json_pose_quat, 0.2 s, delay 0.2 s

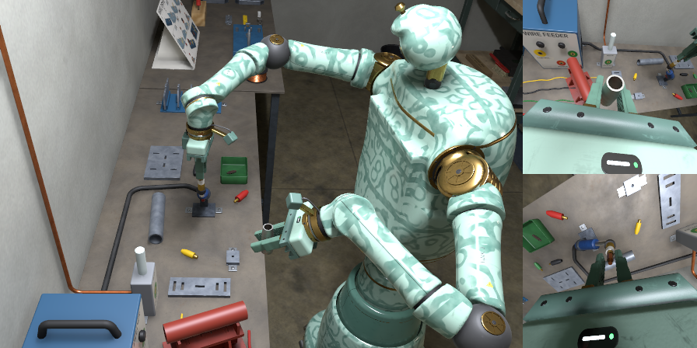R 568 -126 225, 0 0 -100, 30 95 0, 19. L 473 228 312, 76 -32 -57, -39 -92 0, 24. Base. Camera 634 945 1067, -17 -77 -62, -98 17 5
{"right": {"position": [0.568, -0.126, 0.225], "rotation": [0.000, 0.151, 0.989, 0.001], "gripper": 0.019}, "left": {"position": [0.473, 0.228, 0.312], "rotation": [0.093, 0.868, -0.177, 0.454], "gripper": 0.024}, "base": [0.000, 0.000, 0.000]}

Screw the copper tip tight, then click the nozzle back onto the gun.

{"right": {"position": [0.569, -0.126, 0.226], "rotation": [0.000, 0.178, 0.984, 0.001]}, "left": {"gripper": 0.014}}
